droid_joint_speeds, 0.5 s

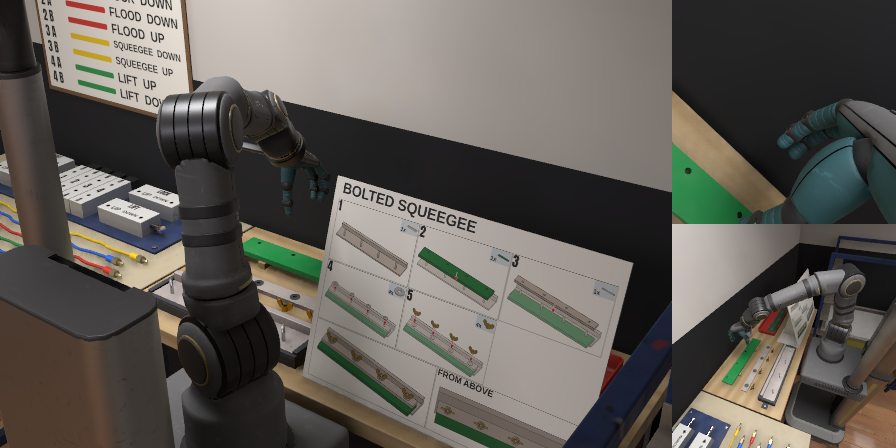R joints -79 8 -49 108 -21 37 46, 465 210 143, 0 0 -100, 100 0 0, 61, tips 12 2 105, 18 76 105, 3 77 105. Torso joints 524. Base. Camera -577 -653 784, 71 54 -45, 60 -80 -2

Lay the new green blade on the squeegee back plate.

[-0.03, -0.01, -0.03, 0.00, 0.00, 0.01, 0.00, 0.23, 0.000, 0.000, 0.000, 0.000, 0.000, 0.000, 0.000, 0.000, 0.000, -0.088, 0.000, 0.000, 0.000]
